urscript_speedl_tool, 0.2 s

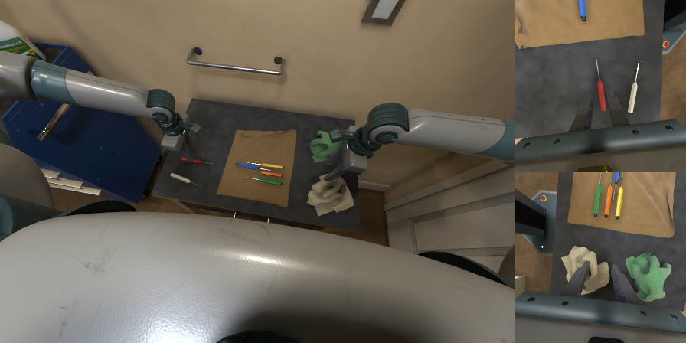R 245 589 271, -14 99 3, 19 0 98, 51. L -259 650 368, 0 100 0, -17 0 -99, 29. Base. Camera 1471, 0 91 41, 100 0 0

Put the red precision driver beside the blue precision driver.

speedl(in_tool([0.002, -0.001, -0.001, 0.00, 0.00, 0.00]), a=5) # right
rq_move(154) # right
speedl(in_tool([-0.109, 0.011, 0.071, -0.01, -0.03, -0.03]), a=5) # left
rq_move(197) # left
set_base([0.000, 0.000, 0.00])
